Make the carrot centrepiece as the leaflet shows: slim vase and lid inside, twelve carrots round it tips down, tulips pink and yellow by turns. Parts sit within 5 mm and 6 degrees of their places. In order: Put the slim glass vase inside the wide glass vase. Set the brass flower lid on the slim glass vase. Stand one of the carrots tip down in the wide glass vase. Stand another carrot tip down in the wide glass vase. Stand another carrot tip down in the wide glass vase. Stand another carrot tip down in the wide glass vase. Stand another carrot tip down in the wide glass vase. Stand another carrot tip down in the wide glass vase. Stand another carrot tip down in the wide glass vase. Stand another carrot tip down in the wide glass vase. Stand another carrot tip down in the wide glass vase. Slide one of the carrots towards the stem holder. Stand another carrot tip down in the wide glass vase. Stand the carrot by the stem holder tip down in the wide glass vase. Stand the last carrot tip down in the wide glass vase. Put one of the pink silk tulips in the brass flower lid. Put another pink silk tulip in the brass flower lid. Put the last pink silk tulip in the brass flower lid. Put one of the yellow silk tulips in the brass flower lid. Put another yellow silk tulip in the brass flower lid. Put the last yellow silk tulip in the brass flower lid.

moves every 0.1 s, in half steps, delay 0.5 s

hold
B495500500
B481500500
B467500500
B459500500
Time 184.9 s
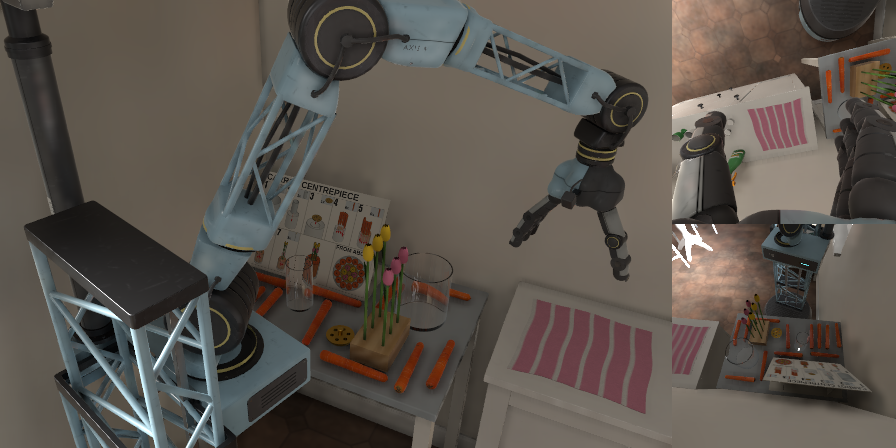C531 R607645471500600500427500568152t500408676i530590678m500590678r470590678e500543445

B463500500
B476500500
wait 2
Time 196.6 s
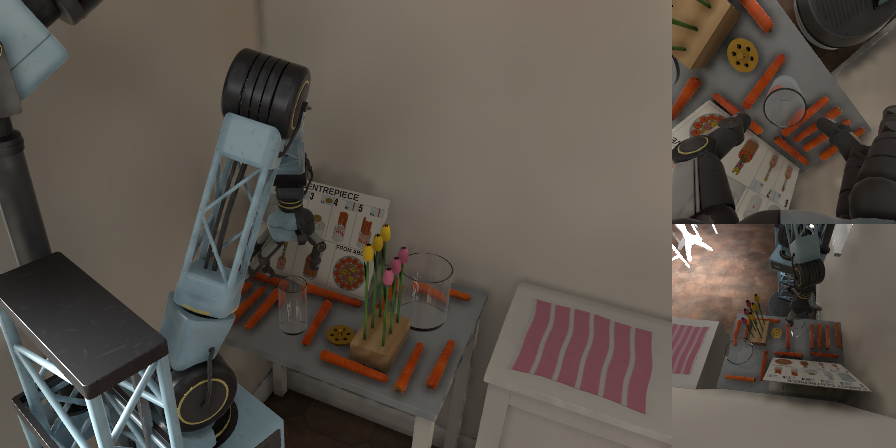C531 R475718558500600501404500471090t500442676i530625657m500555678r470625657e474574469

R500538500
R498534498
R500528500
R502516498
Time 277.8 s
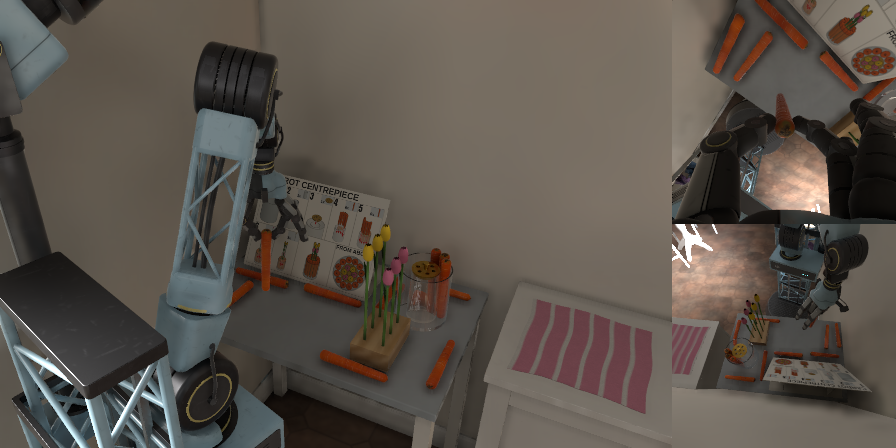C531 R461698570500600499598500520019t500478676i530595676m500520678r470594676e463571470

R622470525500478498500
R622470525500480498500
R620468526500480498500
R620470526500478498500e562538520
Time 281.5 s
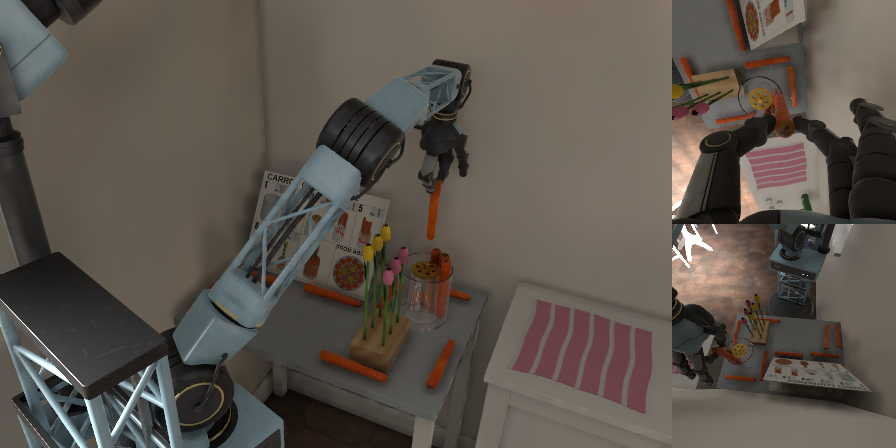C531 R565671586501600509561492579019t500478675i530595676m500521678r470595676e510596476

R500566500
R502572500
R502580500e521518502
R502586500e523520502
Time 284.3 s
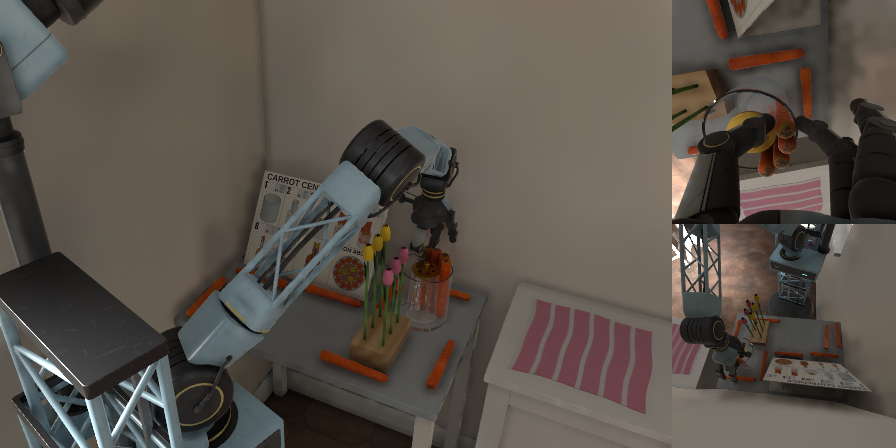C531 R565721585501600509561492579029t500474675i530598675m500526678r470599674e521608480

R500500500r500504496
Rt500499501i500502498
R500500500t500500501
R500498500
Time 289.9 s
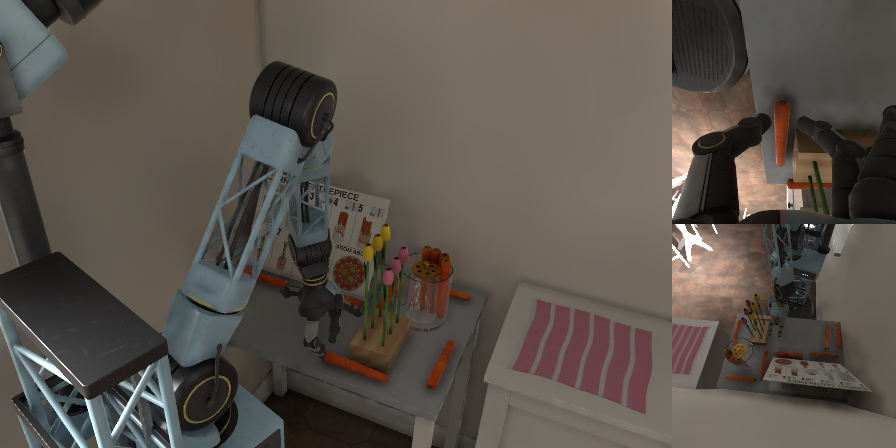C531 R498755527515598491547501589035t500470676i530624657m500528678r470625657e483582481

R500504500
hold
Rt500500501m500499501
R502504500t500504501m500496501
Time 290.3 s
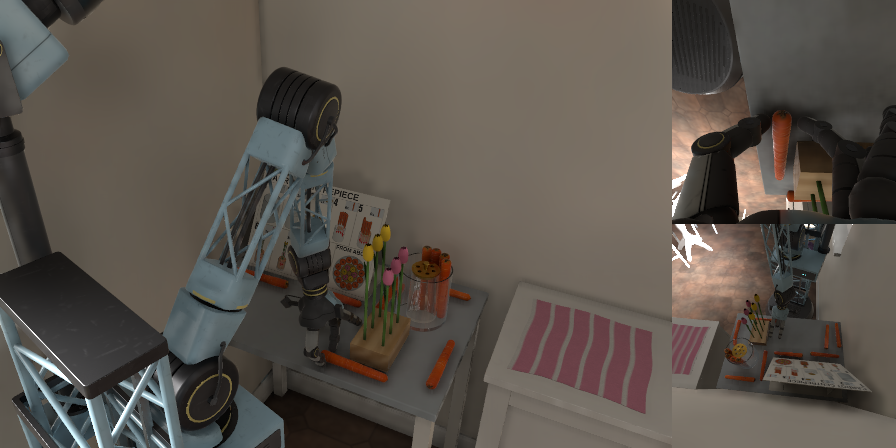C531 R497762527515598491546501589036t500470675i530624657m500529678r470625657e485587488

R504502499502498500500
Rt500505500m500495500
Rt500506500m500494500
R504504499t500506500m500494500
Rm500494500
Rt500506500m500494500
Rt500503499m500495498r500499501
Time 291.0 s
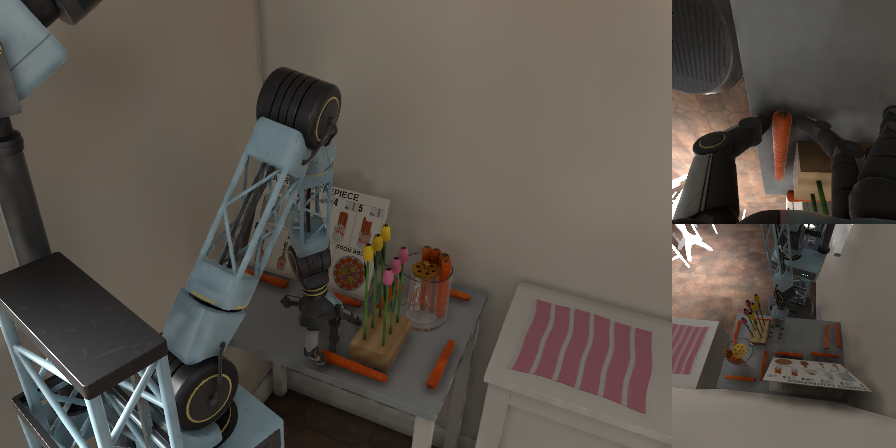C531 R497761527515599492546500589032t500471676i530624657m500526679r470625657e486587488

Rt500506497i500495504m500491496r500497503
Rt500509496i500493506m500487494r500492506
Ri500492506m500488495r500491507
Ri500492506m500489496r500492506
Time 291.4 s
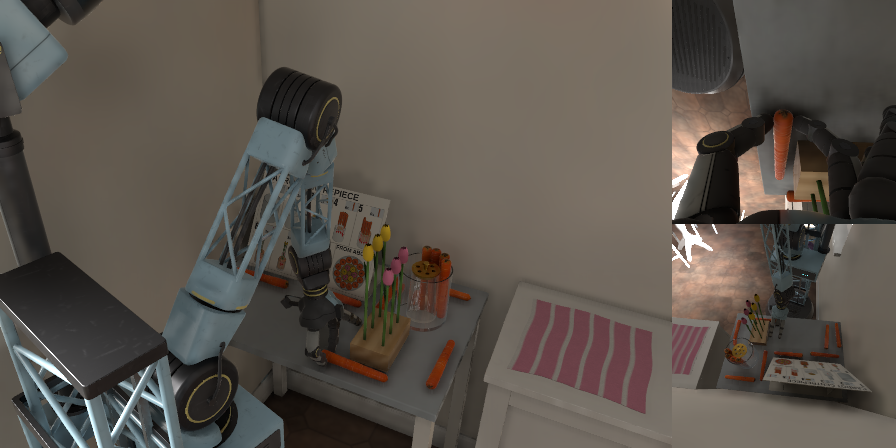C531 R497761527515599492546501589024t500474677i530624657m500521679r470625657e486587487

Ri500492506r500492506
Ri500492505r500492505
R502500502502500498500i500492505m500490497r500492505
R500486502499500494500t500509498i500492505r500492505
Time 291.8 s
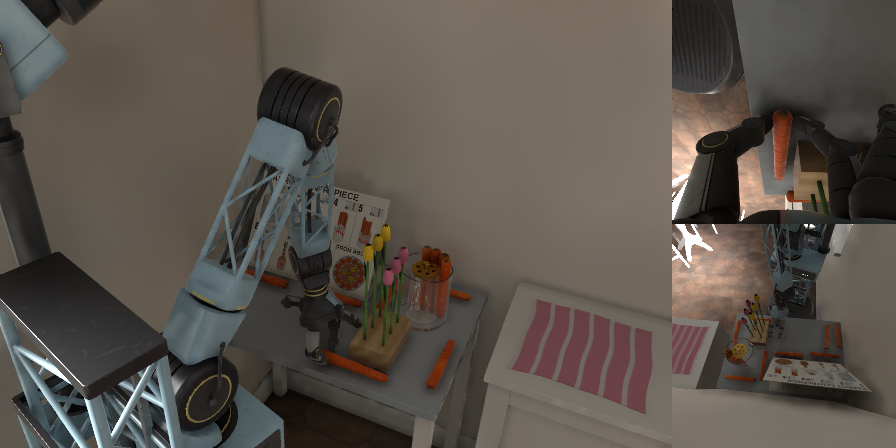C531 R498762527515599492546501589022t500474676i530618662m500519677r470618663e486587488

R498470502497500492500i500492505r500492505
R496456503496500490500i500492505r500492505
R496454501496500489500i500491504r500493503
R492454503494500489500m500490496
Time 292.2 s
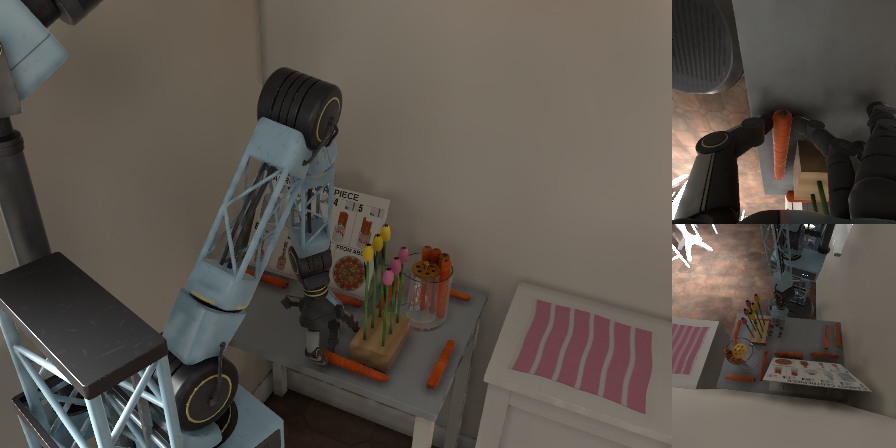C531 R498762527515599492546500589022t500474676i530609669m500519678r470608669e486587488

R490456504494500489500i500495502r500497501
R491456506494500489500t500507498r500497501
R491456506494500489500
R489456506494500489500
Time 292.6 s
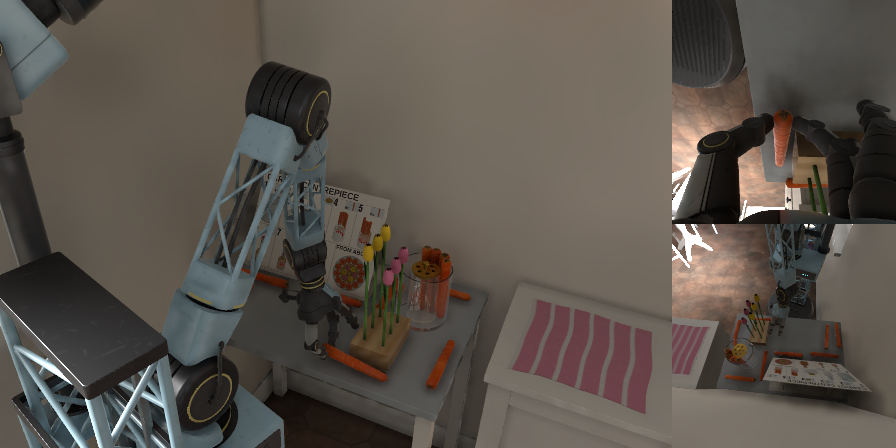C531 R498755527520597490546500589021t500475676i530601674m500520678r470600674e481584486

R489456506494500489500
R485458507492500489500
R485456509494500491500
R488444512498500498500
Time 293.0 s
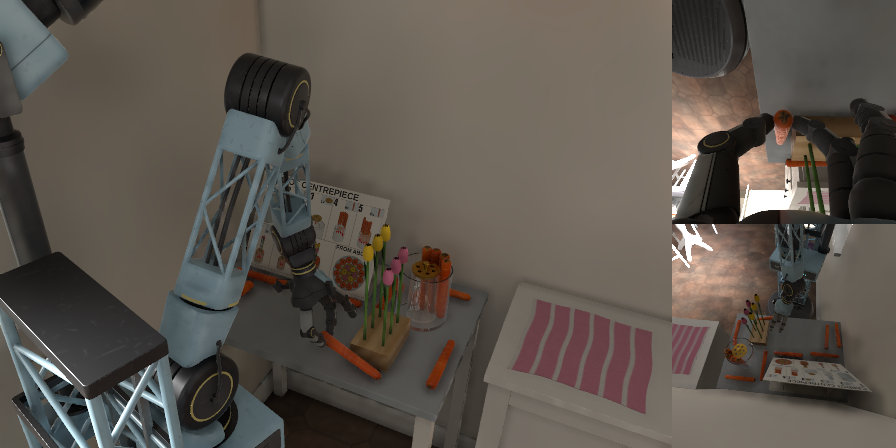C531 R496746528528595486546499589021t500476676i530595676m500520678r470596676e473579482

R490430514504500510500
R498418514510500521500
R503412516515500530500
R510406521516500534500
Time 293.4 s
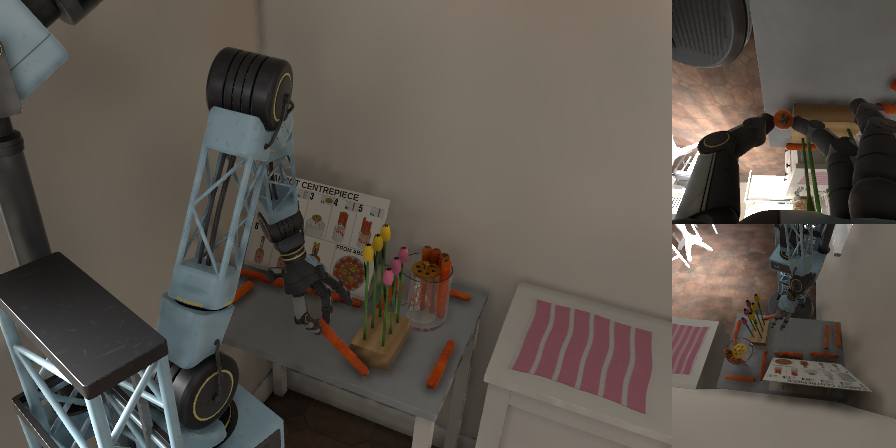C531 R493737529535592482546500589020t500476676i530594676m500519678r470594676e467576479

R517402527516500536500
R531404539516496532500
R552412552512494524500
R570426565507490515500
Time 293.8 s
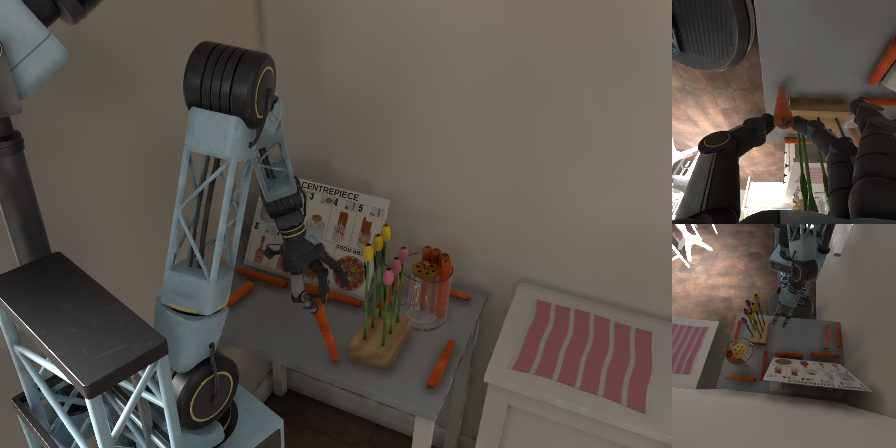C531 R492719533524596488545500589019t500477676i530594676m500518677r470594676e459569463

R586440574501488508500e568518529
R592446575500486502500
R593448577500486500500
R591448578500484500500
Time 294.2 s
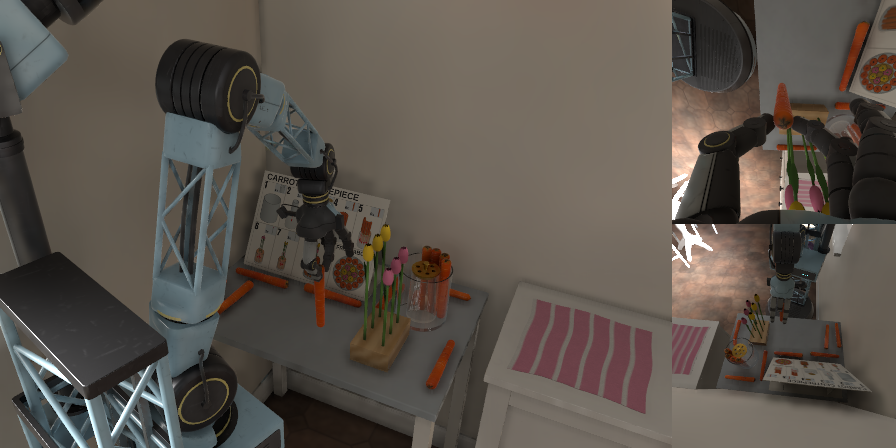C531 R495702539505600498543500590019t500477676i530594676m500518677r470594676e456566453

R591450578500484500500
R592450575502486498500
R591448578502486498500
R591448578502486498500
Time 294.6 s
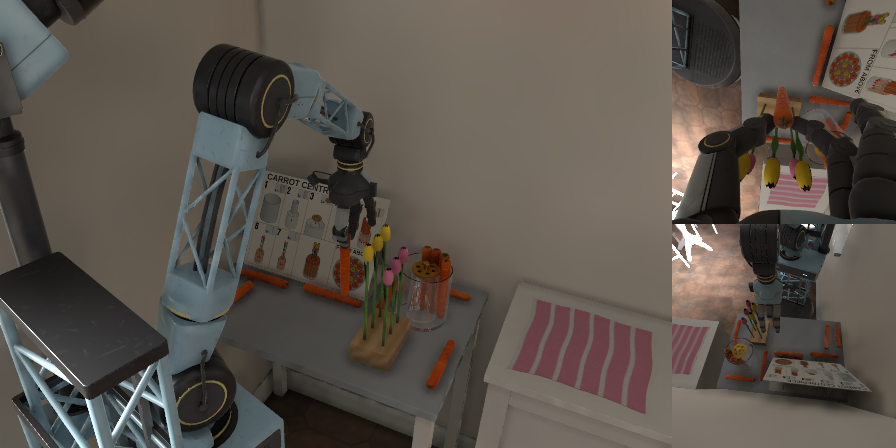C531 R512689554500600500535500594019t500477676i530594676m500518677r470594676e467570458

R591450578502486500500
R588456574500484500500
R586466572500484498500
R574484564502486498500
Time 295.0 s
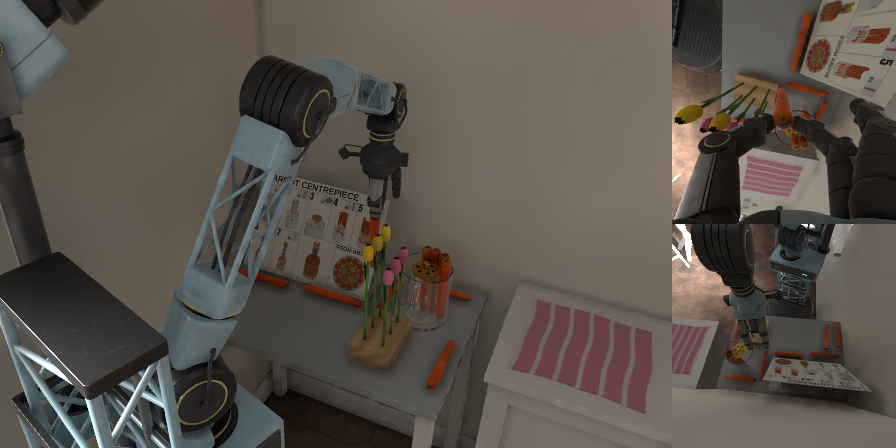C531 R533676573500600500523500597019t500477676i530594676m500518677r470594676e485579472

R553508546502488498500
R531520525500490498500e527536526
R512516510
hold
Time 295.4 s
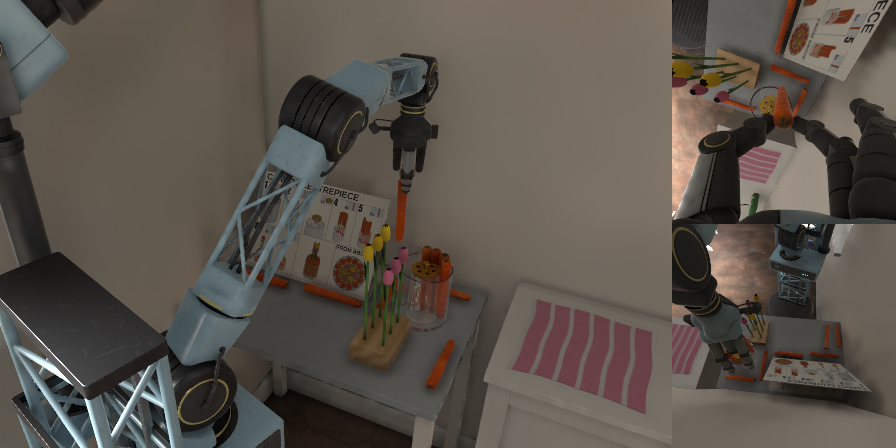C531 R549668587499600499513501599019t500477676i530594676m500518677r470594676e495589482

R500498498
R500498500
R502500500502500500500t500509497i500501500m500488497r500501500
R500498500t500510496m500487495
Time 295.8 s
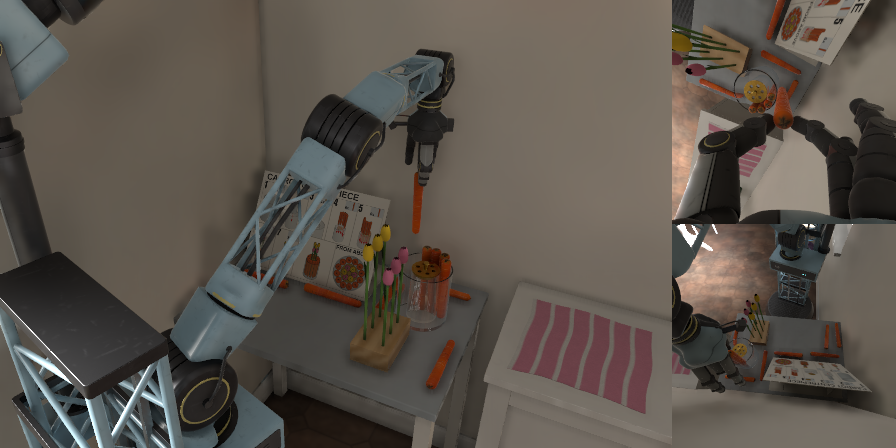C531 R559669595500600499505501600019t500477676i530594676m500518677r470594676e504601494

Rt500511496m500486495
Ri500499500r500499500
hold
hold
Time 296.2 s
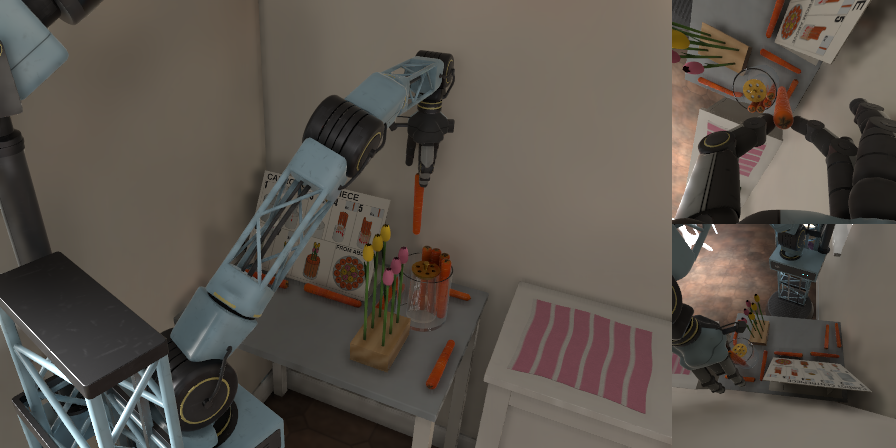C531 R559669595500600500505500600018t500477676i530595676m500518677r470595676e504601493

R501500484502500502500
R504502465504500501500
R506502452507500503500
R506504454509500503500
R504510465507500503500
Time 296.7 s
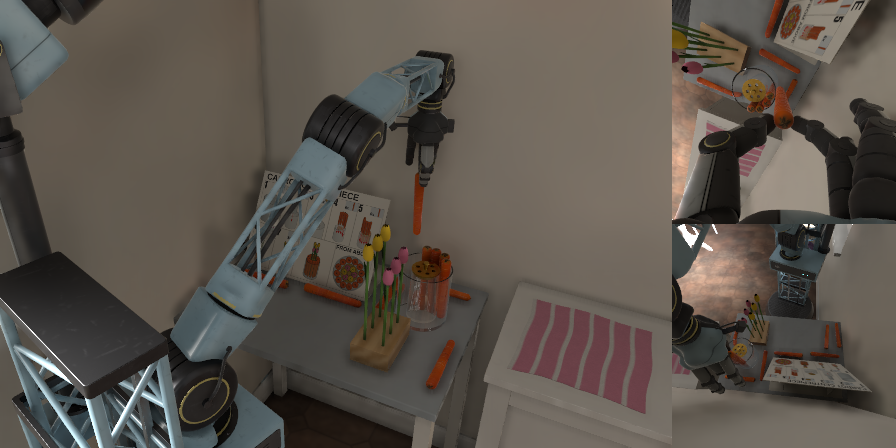C531 R559669595501600500505500600018t500477675i530594676m500518677r470594676e504601493

R503514473
R502524487502500502500
R502530498
R500538498
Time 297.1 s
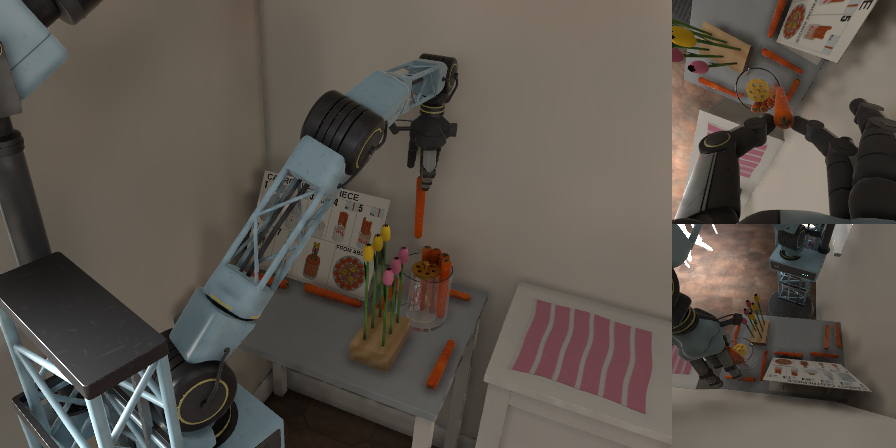C531 R560670589500600503505497600018t500477675i530594676m500518677r470594676e504596486

R500550500
R500562500
R500570500
R500582500
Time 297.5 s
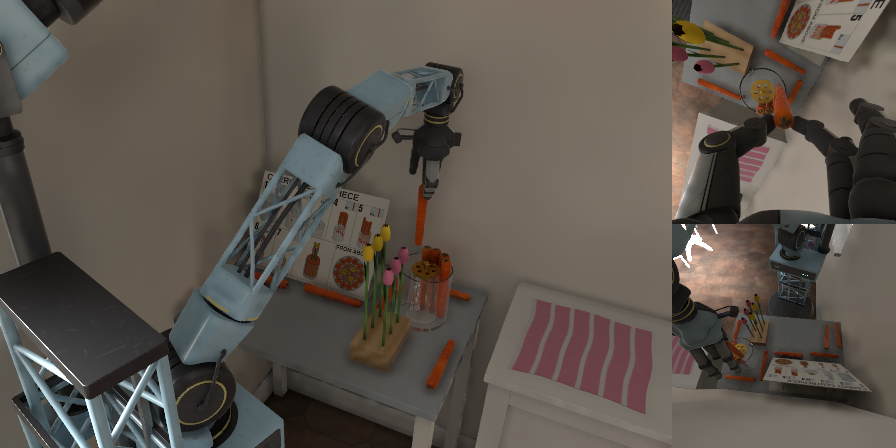C531 R561673584498600507505494600018t500477675i530594676m500518677r470594676e504593480

R502588500
R502592500500500500500
R500590500e526526510
R500586500
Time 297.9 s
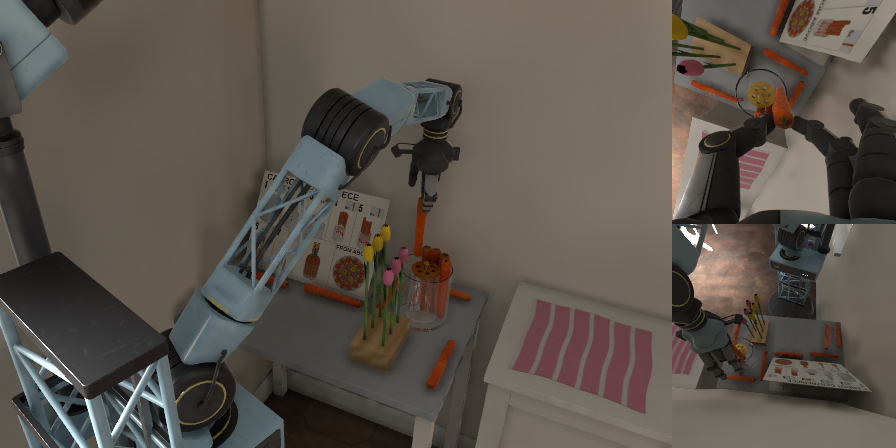C531 R561683584498600507505493600018t500477675i530594676m500518677r470594676e505594480

R502574500
R500554500
R500534500
R500520500
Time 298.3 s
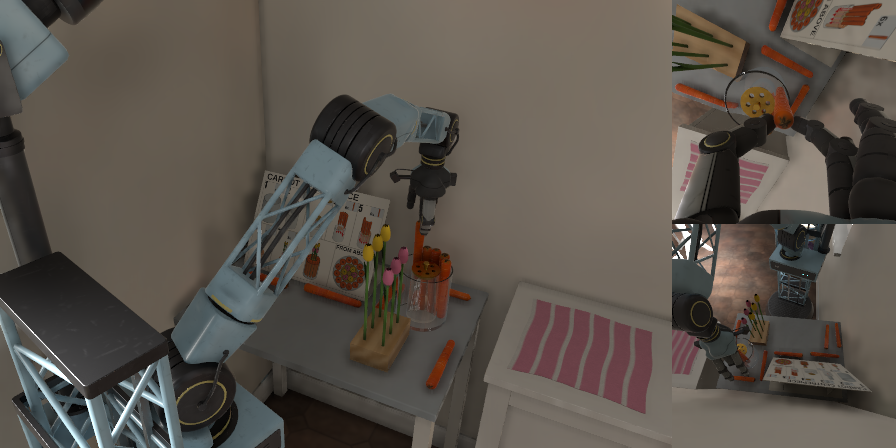C531 R561704584498600506505494600018t500477675i530594676m500518677r470594676e510600483

R500514500
hold
hold
R500506498t500505499m500492498
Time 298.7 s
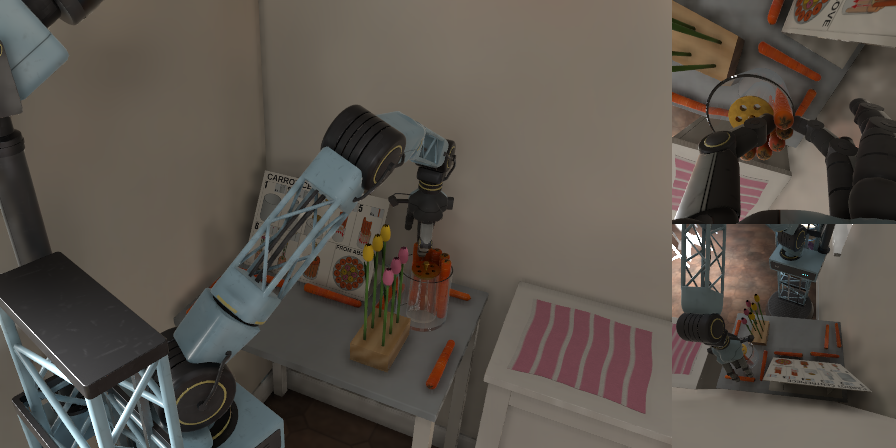C531 R561717584498600506505494600018t500477675i530594676m500518677r470594676e513603485

Rt500499500m500499500
Rm500501500
Rt500499500
Rt500499500m500501500
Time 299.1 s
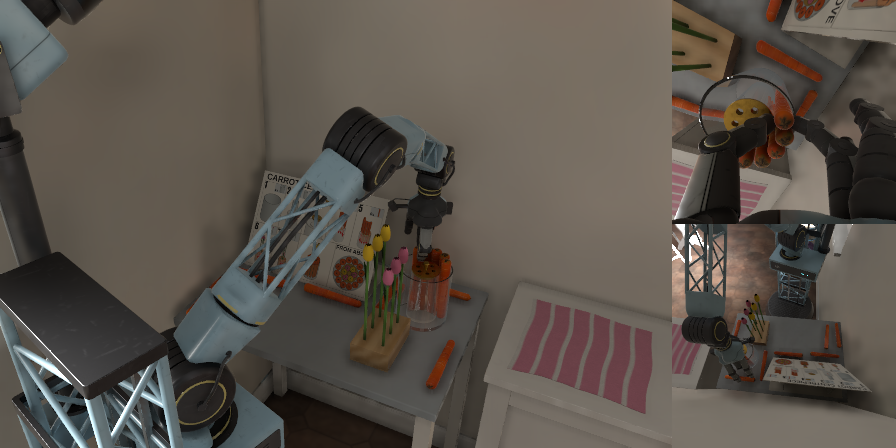C531 R561720584498600507505494600017t500478675i530594676m500518677r470594676e514604486

R500498500t500498500i500502499m500502500r500502499
Rt500495500i500504498m500506500r500504498
Rt500495500i500515492m500506500r500516491
Ri500517491m500505500r500520489
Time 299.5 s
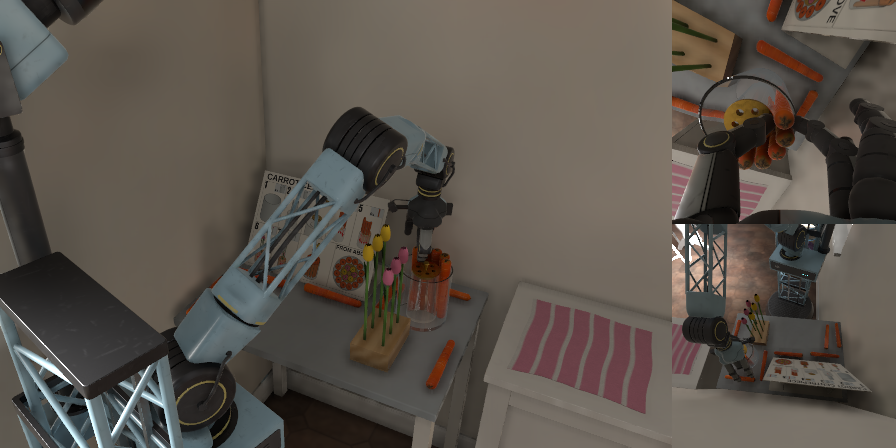C531 R561721584498600506505494600020t500477675i530594676m500519678r470594676e514604486

Ri500520487r500517490
Ri500516489r500515490
R500498500i500511491r500510492
Ri500507494r500507494
R500496500
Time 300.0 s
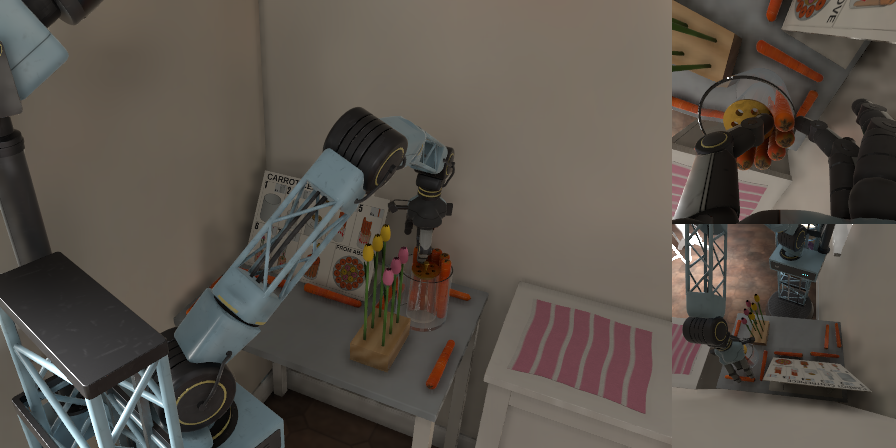C531 R561721584498600506505494600028t500473675i530599674m500524678r470599673e514604486

Ri500503498r500505496
R500496500r500505496
hold
R500496500r500503497
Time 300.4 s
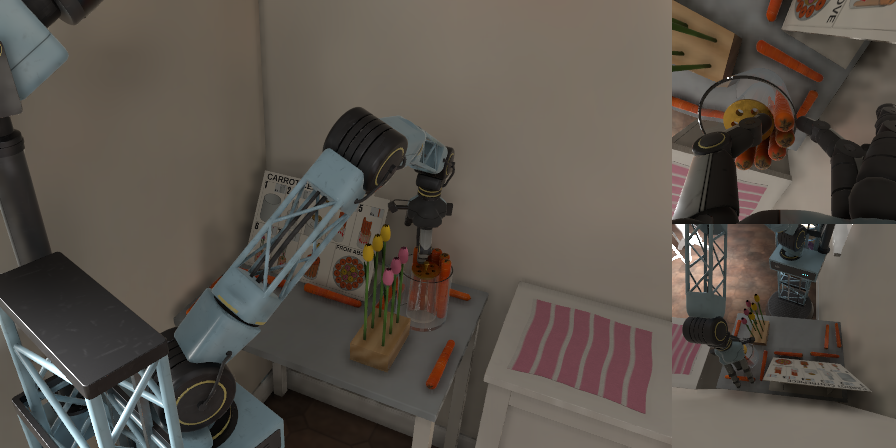C531 R561721584498600506505494600032t500471675i530621660m500526678r470622660e514604486

R500484500
R500464500
R486442500500506500500
R464428502500514500500
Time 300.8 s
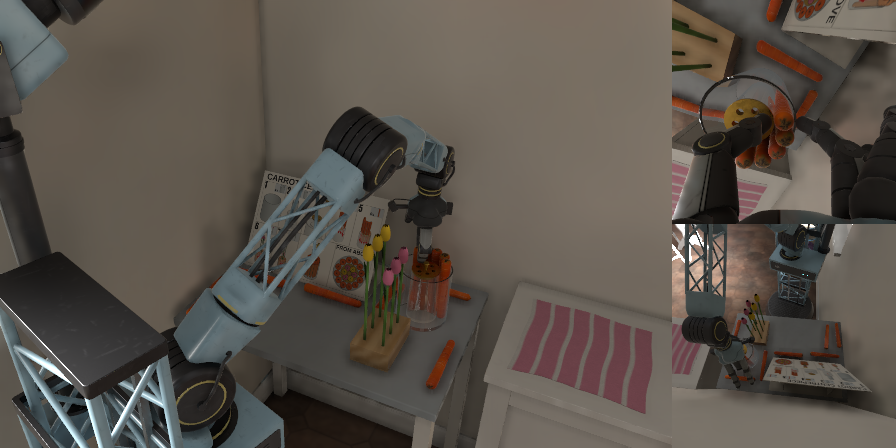C531 R561720584498600506505494600032t500471675i530625656m500526678r470622660e514604486

R433424510500526500500
R405426513498538500500
R387428516498544500500
R383428514498546502500
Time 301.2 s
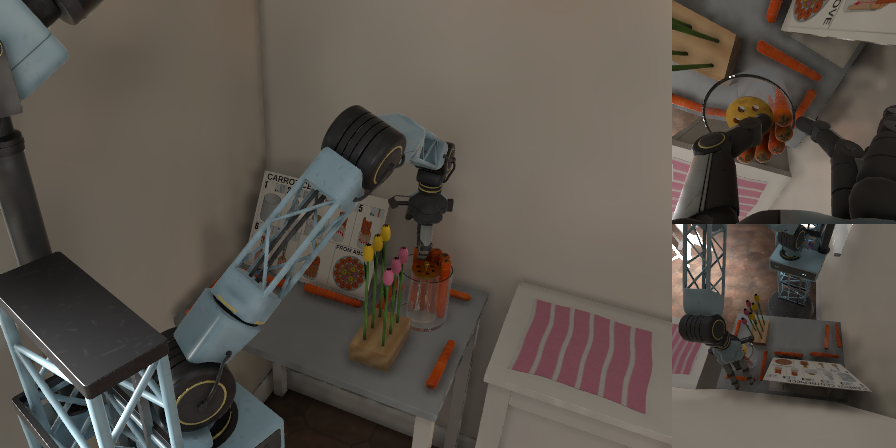C531 R561716584498600507505494600032t500471675i530625657m500526678r470624657e513603485

R383428514498548502500
R385430514496548503500
R381434515496548503500
R379444517498550500500
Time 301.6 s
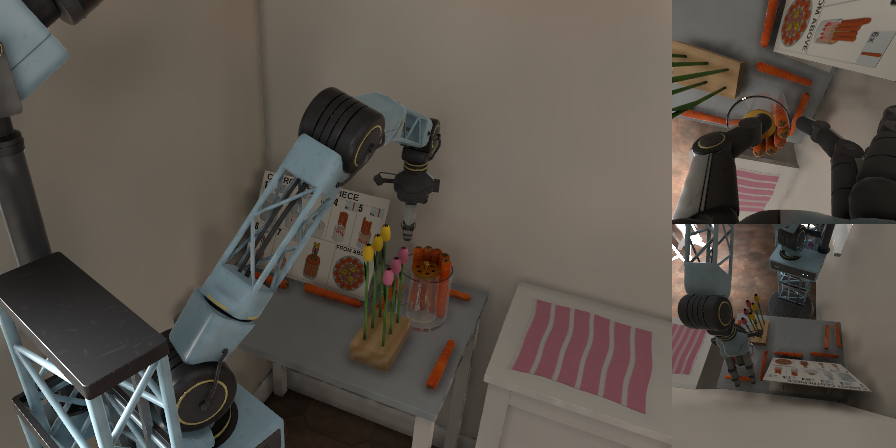C531 R549702586499600507523494597032t500471675i530625657m500526678r470625657e501593483

R375470518498552500500e441480500
R373508516498556502500
R385548516499558504500
R399580514499554504500
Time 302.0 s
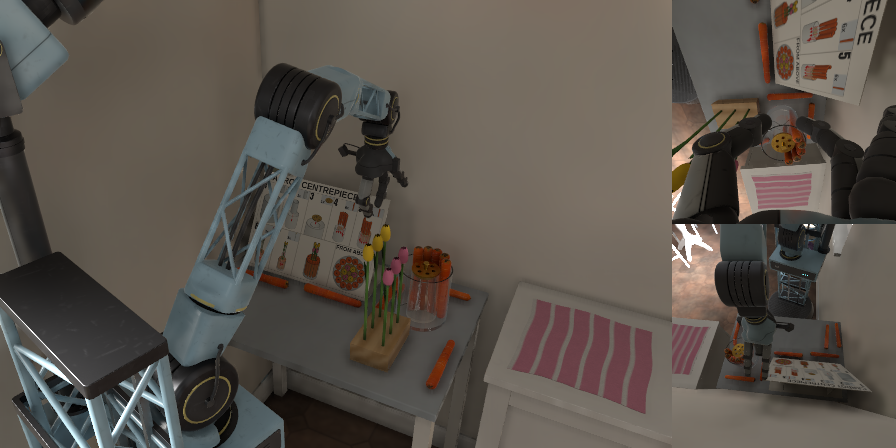C531 R521685589501600505559495581032t500471675i530625657m500526678r470625657e479581481

R409600512498548502500
R417606511500546502500
R415604511500546502500
R417606511500548502500
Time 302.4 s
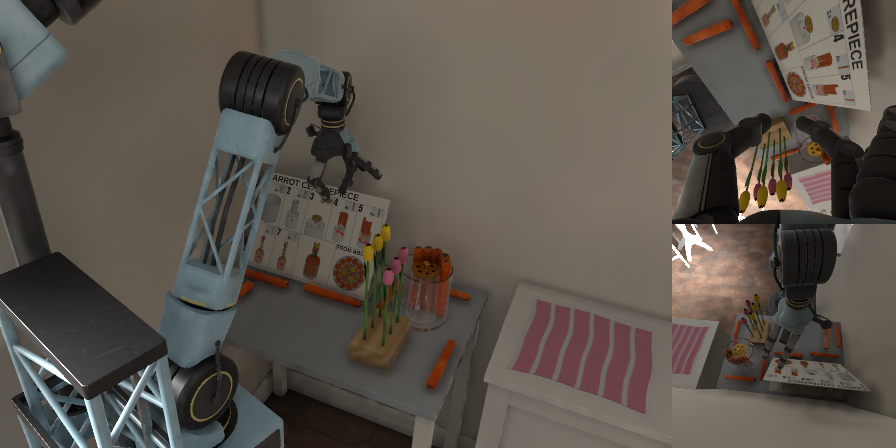C531 R498680592503600504582496556032t500471675i530625657m500526678r470625657e470578481

R417606511500548502500
R417606511500546502500
R417606511502546502500e478536559
R417606511502546502500e496542560
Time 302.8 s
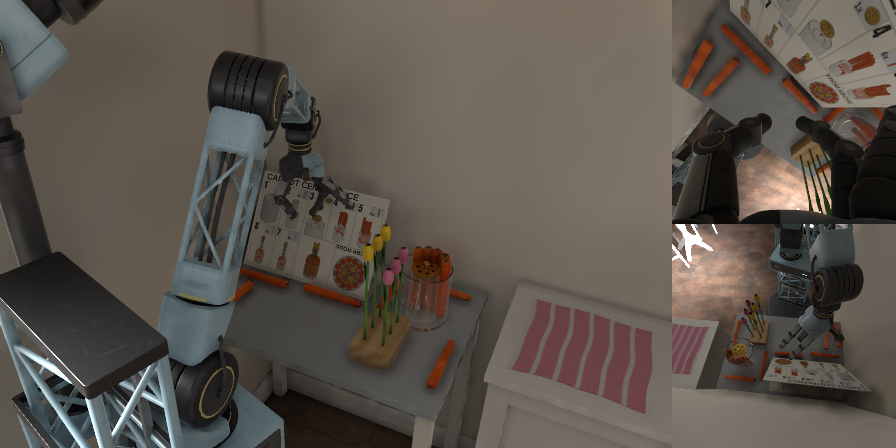C531 R478699594502600502597498522032t500471675i530625657m500526678r470625657e464580489

R422600509500544502500e508546559
R428590508500540502500e508546556
R443572508502532502500e510540543
R462546505502522502500e507528527
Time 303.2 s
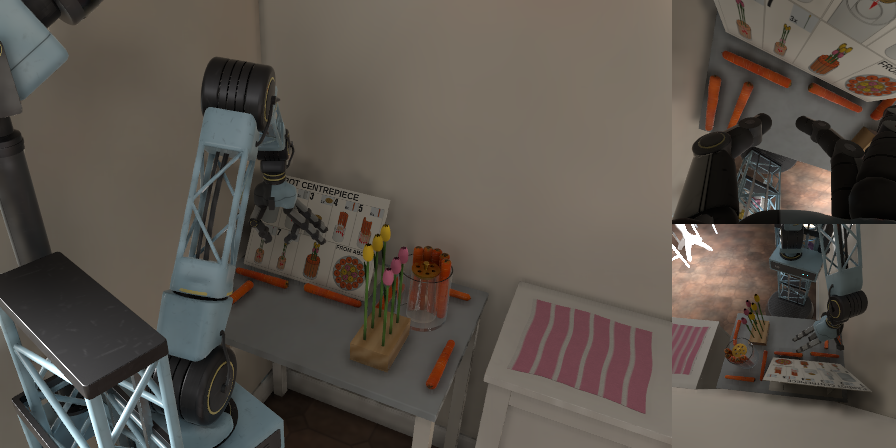C531 R461722596501600500599499487032t500471675i530625657m500526678r470625657e457586502

R482524501e500514514
R492508499500504500500e499504506
hold
hold
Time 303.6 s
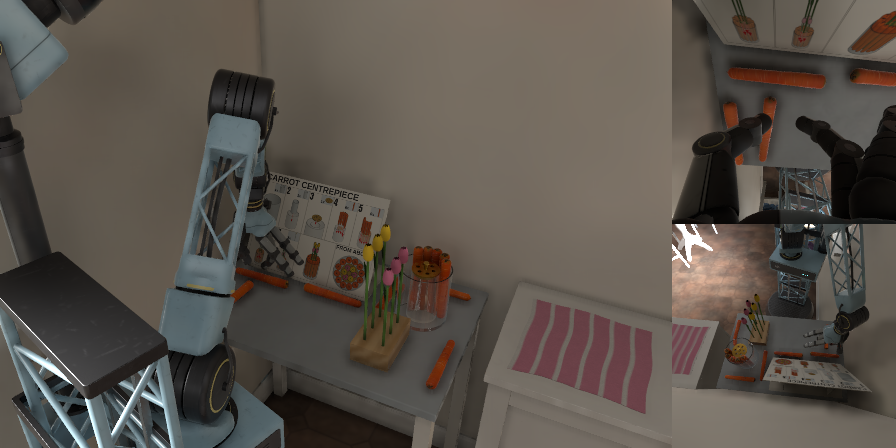C531 R444743598501600499590499457032t500471675i530625657m500526678r470625657e457595514

hold
R502520500t500498500m500502500e512512508
R502540500500498502500e516524520
R504552501e510528525
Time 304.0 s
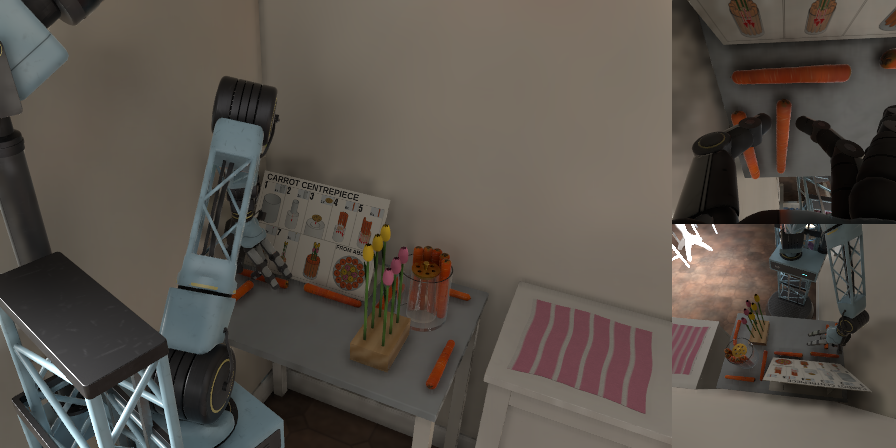C531 R439750599500600500585500448032t500471675i530625657m500526678r470625657e458599519

R502546502e502524522
R500536500e499520518
R500526500e498512513
Re499504506
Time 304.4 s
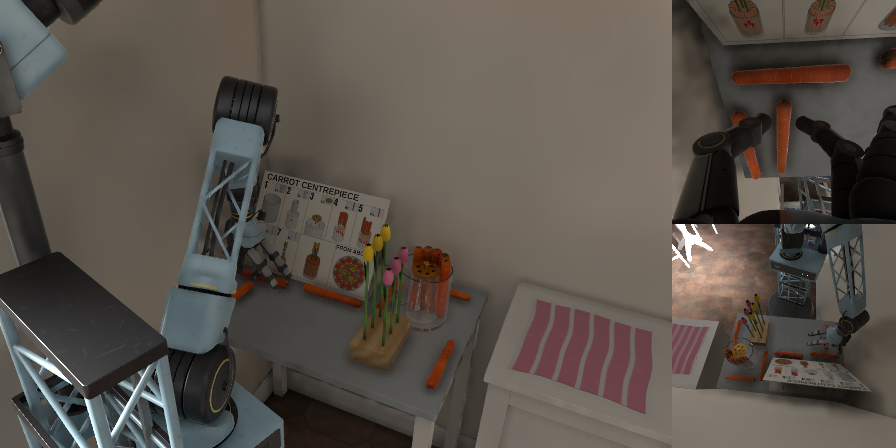C531 R439751599500600500585500447033t500471675i530625657m500527678r470625657e459600519

R500504498
hold
Rt500500501
Rt500502500i500499501m500497500r500499501
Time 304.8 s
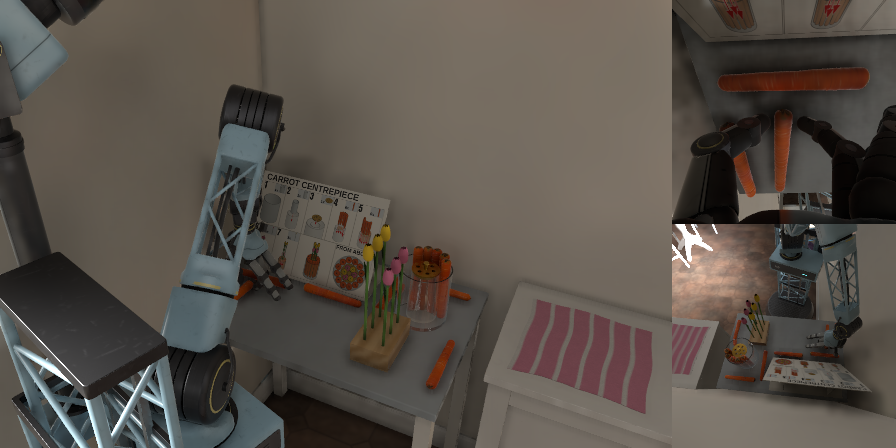C531 R439761599499600500585500448036t500469675i530625657m500528678r470625657e460606524

Rt500505499i500496503m500491498r500494505
Rt500509498i500492507m500486496r500493506
Rr500492506
Rt500508498i500492506m500492498r500492506
Ri500492506r500492506
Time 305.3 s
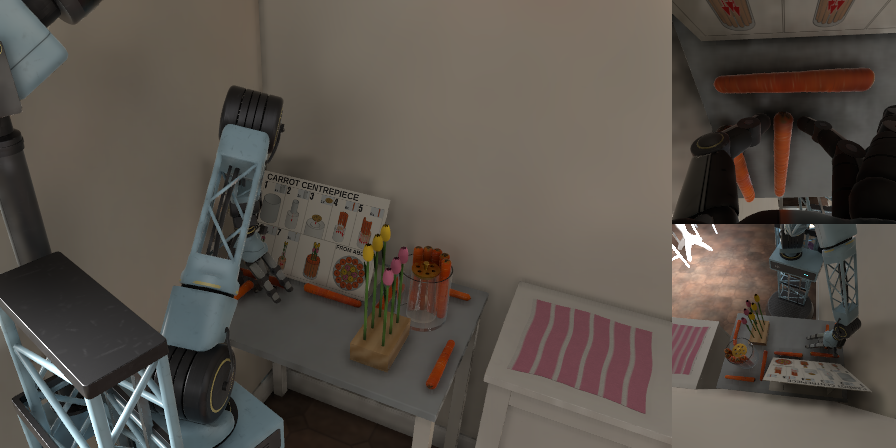C531 R439762599500600500585500448036t500469676i530625657m500528678r470625657e460606525

Ri500492506r500492505
R502498500t500506499i500492505r500492505
R502486500494500501500i500493504r500492505
R500470500491500506500i500497502r500492505
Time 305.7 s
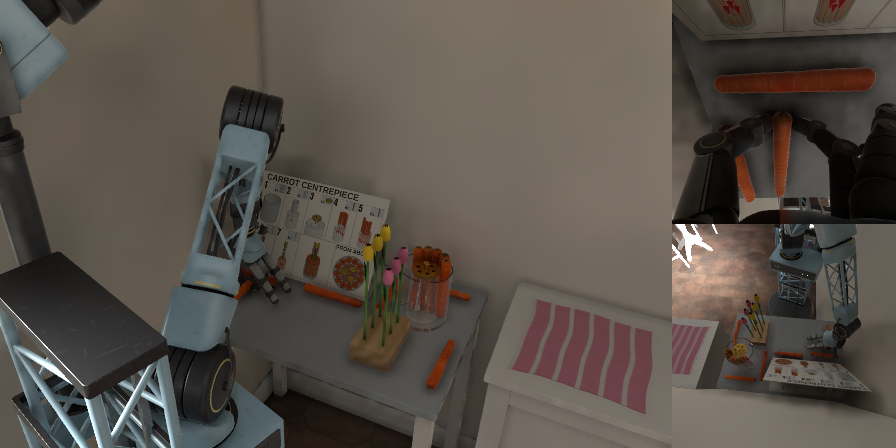C531 R439762599499600500585501448023t500474675i530617664m500520676r470616664e460606525

R500458500487500508500i500495503r500492505
R500454498485500509500i500494503m500492498r500492504
R497456496483500509500i500497502e532506494
R499456496484500511500i500498501e532508496
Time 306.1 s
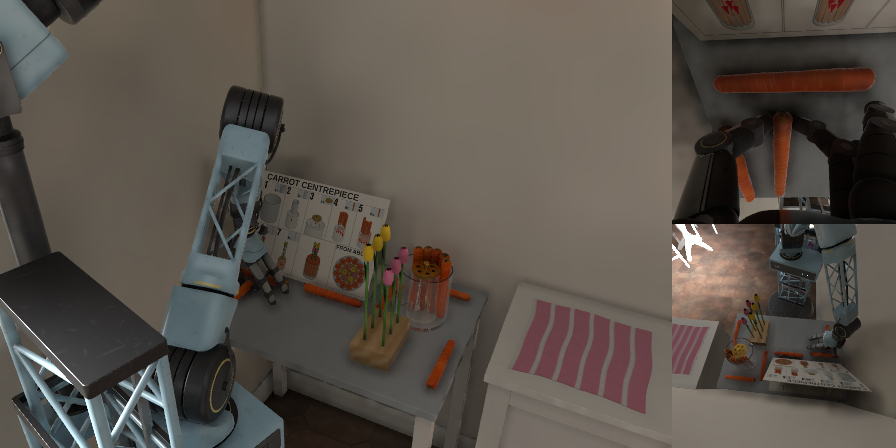C531 R439762599499600500585500448022t500474675i530608670m500520676r470607669e460606525

R499458494484500511500t500506499i500497501r500497501e526508497
R497458492484498511500i500499500
R494458491484500511500i500498501
R494458491482500511500i500497501m500491497
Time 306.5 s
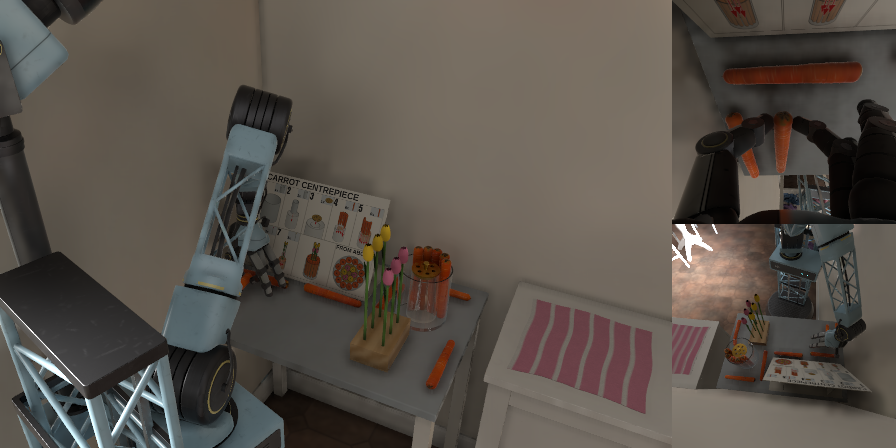C531 R439753599494599490585500448022t500475675i530601674m500520677r470598675e464606523

R494460487482500511500
R491462485483500509500
R491454485487500506500t500506498i500498501
R489442486e505482483
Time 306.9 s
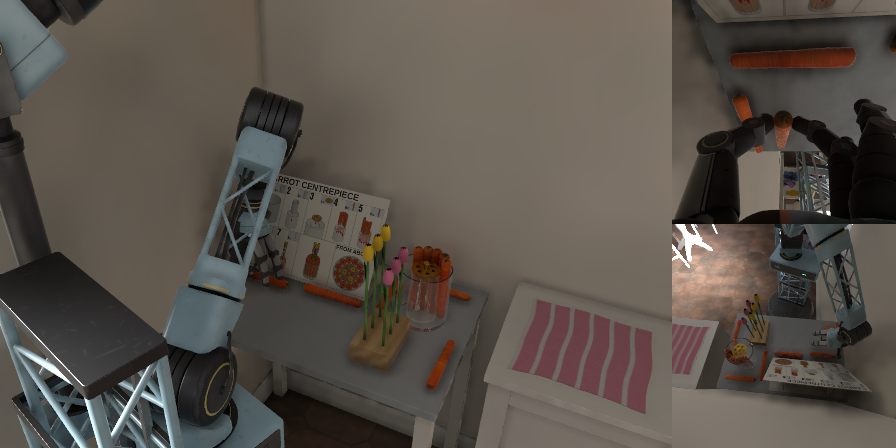C531 R438745597487597479586500448021t500475675i530600674m500520677r470594676e469607522

R494428489508500497500e500454455
R498418490522500488500e482428430
R497408492529500483500e461414414
R499406494531500480500e451414407
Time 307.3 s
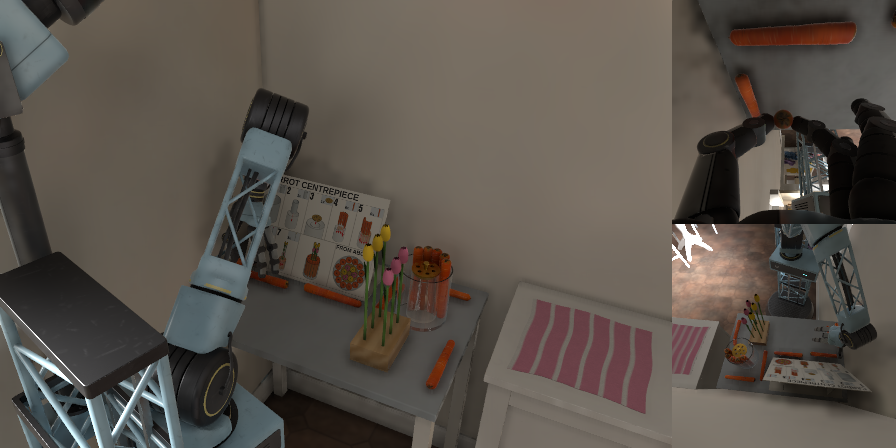C531 R436736594481593468585500448020t500476676i530596676m500519677r470594676e471607522

R513404494529502481500e455422404
R536402488526506483500e465432405
R563408487518508487500e478446410
R589422485511512492500e496464430
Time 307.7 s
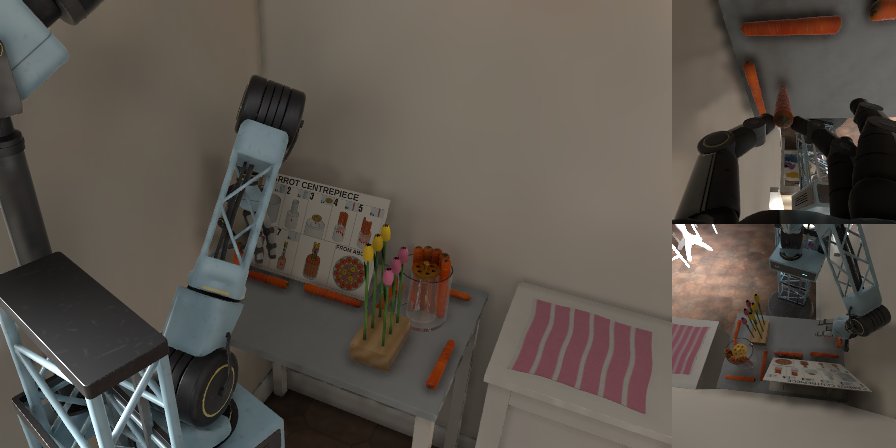C531 R435718592487597479585501448018t500477675i530595676m500518676r470594676e468593509

R603436484504514497500
R613442482500516500500
R613442482498514500500
R611442483498514498500
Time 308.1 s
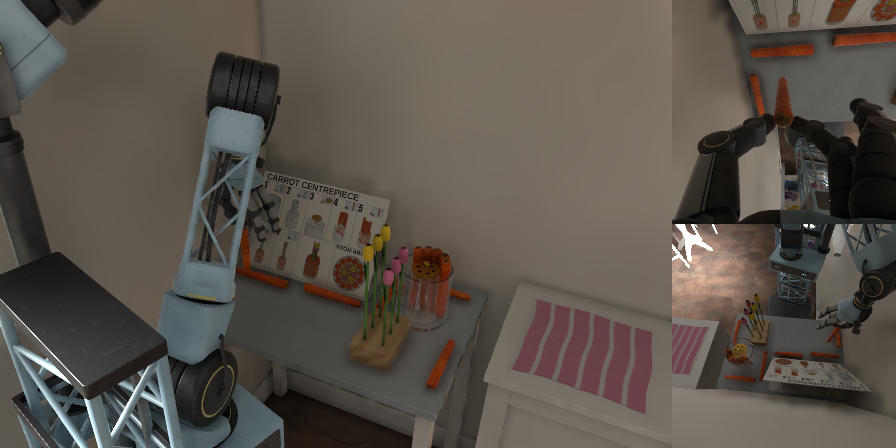C531 R440701591498600497584500446018t500477675i530595676m500518676r470594676e461582493

R611444483500516498500
R613446482500516500500
R615452482500516500500
R619462481498516500500
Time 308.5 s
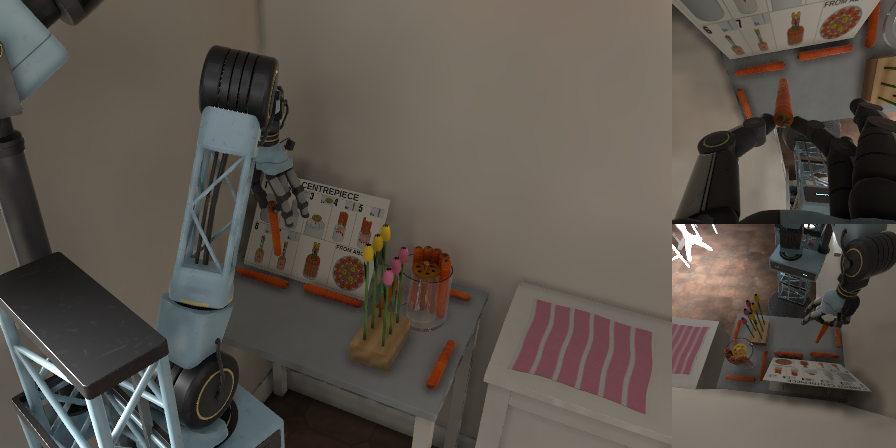C531 R465686587499600500577501437018t500477675i530595676m500518676r470594676e463575479

R621470481498514498500e538506495
R622480481500514498500e542510499
R624488480500516498500
R622494481500516500500
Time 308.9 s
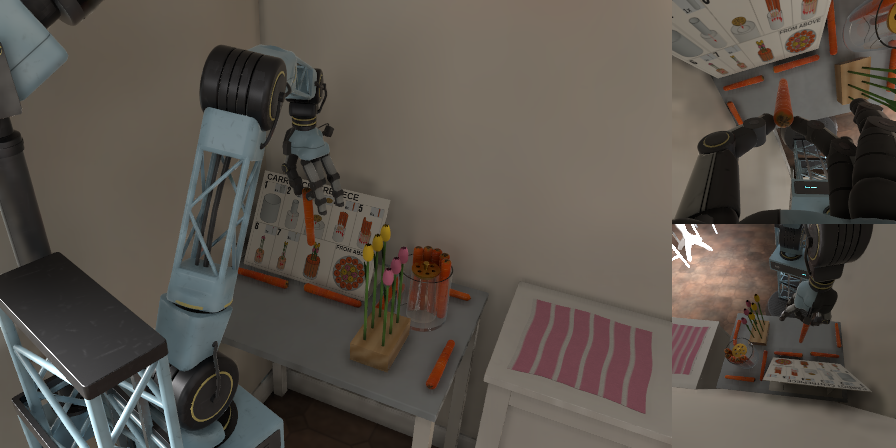C531 R488674583499600500569501428018t500477675i530595676m500518676r470594676e466574474

R625498482500516500500
R624500480500516500500
R622500481500514498500
R617500482500514498500
